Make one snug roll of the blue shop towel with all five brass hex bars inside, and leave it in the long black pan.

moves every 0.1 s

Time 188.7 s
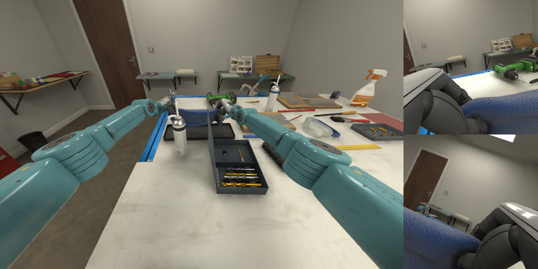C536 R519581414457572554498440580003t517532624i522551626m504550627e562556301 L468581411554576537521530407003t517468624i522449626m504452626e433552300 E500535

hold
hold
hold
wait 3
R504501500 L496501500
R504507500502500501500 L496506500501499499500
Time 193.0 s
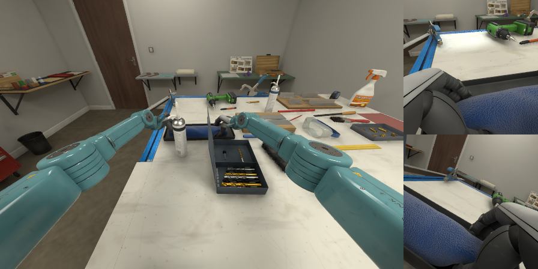C536 R520602402461590521486471595042t515518624i521576625m504574625e563557301 L468602399562578509520496402042t515482624i521425625m504426625e432557299 E500535

Lt501498500
hold
hold
hold
hold
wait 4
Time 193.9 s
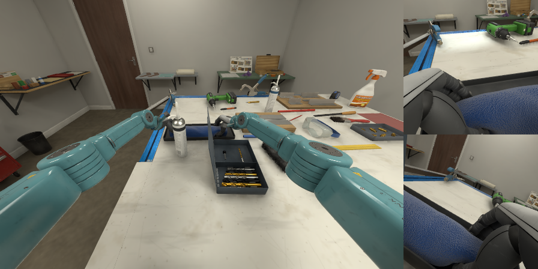C536 R520602402461590521486471595038t515520624i521573626m504573625e563557301 L468602399562578509520496402039t515480624i521427625m504426625e432557299 E500535

R500499500t500496500i500504500m500504500 L499499500t500504500i500495500m500496500
R501496501t500490500i500510500m500510500 L498496501t500510500i500490500m500490500
R502494501t500485500i500515500m500515500 L498493501t500515500i500485500m500485500
R502492501t500484500i500516500m500516500 L498492501t500516500i500485500m500484500
R504492501 L497492500
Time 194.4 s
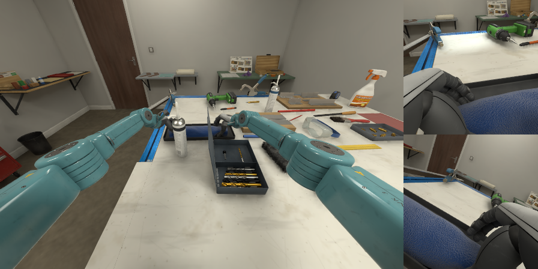C536 R521600402461590521486471595064t515509624i521588626m504588625e564556301 L468600399562578510520496402067t515494624i521412625m504412626e431556299 E500535

R505490500t500489500 L495490500i500495500
R507488499t500491499 L494488499
R508486499t500493499 L493486499
R508485499t500499500 L491485498
R509483499499500500500t500502500 L491483497500501501500
